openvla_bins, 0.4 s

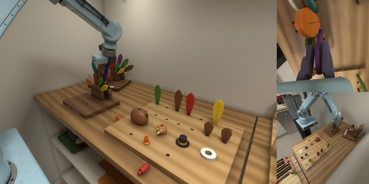R -164 -111 767, -24 79 56, 68 -27 68, 16. Base. Camera 363, -1 -93 -38

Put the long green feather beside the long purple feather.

152 95 101 125 129 126 57 128 128 128
